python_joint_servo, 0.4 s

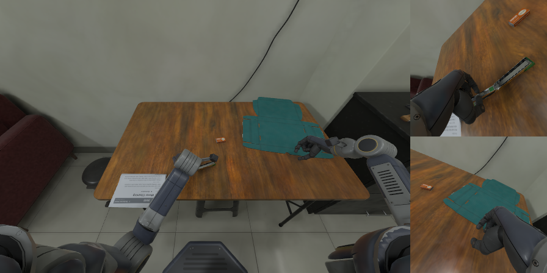R joints 86 60 -79 83 83 -62 -6, 490 -411 104, 0 35 -94, 100 0 0, 13, tips 15 27 124, 15 67 125, 6 43 74, -10 40 66, -21 39 60. L joints -8 15 -25 98 -22 -93 43, 457 86 21, -10 8 -99, -96 -28 7, 0, tips 18 -36 106, 19 -58 107, 7 -44 67, -10 -41 61, -21 -40 54. Torso joints 532. Base. Head 0 48. Camera 111 -2 641, 67 0 -74, 0 -100 0
right.servo_j([1.504, 1.055, -1.370, 1.441, 1.454, -1.077, -0.113])
right.gripper.move(0.013)
right.move_thumb(0.015, 0.027, 0.124)
right.move_index(0.015, 0.067, 0.125)
right.move_middle(0.006, 0.043, 0.074)
right.move_ring(-0.010, 0.040, 0.066)
right.move_little(-0.021, 0.039, 0.060)
left.servo_j([-0.141, 0.260, -0.431, 1.713, -0.377, -1.616, 0.747])
left.gripper.move(0.000)
left.move_thumb(0.018, -0.036, 0.106)
left.move_index(0.019, -0.058, 0.107)
left.move_middle(0.007, -0.044, 0.067)
left.move_ring(-0.010, -0.041, 0.061)
left.move_little(-0.021, -0.040, 0.054)
torso.move(0.532)
base.move(0.000, 0.000, 0.000)
head.move(0.001, 0.838)

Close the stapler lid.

right.move_index(0.015, 0.066, 0.125)
right.move_middle(0.006, 0.044, 0.074)
right.move_ring(-0.010, 0.041, 0.065)
right.move_little(-0.021, 0.039, 0.059)
left.gripper.move(0.009)
left.move_thumb(0.018, -0.030, 0.106)
left.move_index(0.018, -0.064, 0.107)
left.move_middle(0.007, -0.044, 0.073)
left.move_ring(-0.010, -0.041, 0.063)
left.move_little(-0.021, -0.038, 0.058)
head.move(-0.002, 0.839)
